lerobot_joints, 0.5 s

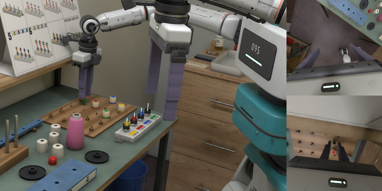R joints 98 53 -118 60 -75 75 -137, 542 -476 52, 0 0 -100, -63 -78 0, 27. L joints 135 39 -120 75 -58 100 -150, 496 290 342, 0 0 -100, 0 -100 0, 128. Torso joints 341. Camera 775 1157 696, -25 -90 -36, -97 23 11
{"right_j1.pos": 98.3, "right_j2.pos": 52.8, "right_j3.pos": -117.7, "right_j4.pos": 60.2, "right_j5.pos": -74.8, "right_j6.pos": 74.5, "right_j7.pos": -137.2, "right_grip.pos": 21, "left_j1.pos": 135.3, "left_j2.pos": 39.0, "left_j3.pos": -119.9, "left_j4.pos": 75.5, "left_j5.pos": -57.8, "left_j6.pos": 100.1, "left_j7.pos": -149.8, "left_grip.pos": 100, "t1.pos": 341.1}

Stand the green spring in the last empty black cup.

{"right_j1.pos": 96.6, "right_j2.pos": 52.6, "right_j3.pos": -117.7, "right_j4.pos": 59.8, "right_j5.pos": -74.9, "right_j6.pos": 72.9, "right_j7.pos": -137.2, "right_grip.pos": 21, "left_j1.pos": 135.3, "left_j2.pos": 39.0, "left_j3.pos": -119.9, "left_j4.pos": 75.5, "left_j5.pos": -57.8, "left_j6.pos": 100.1, "left_j7.pos": -149.8, "left_grip.pos": 100, "t1.pos": 341.1}
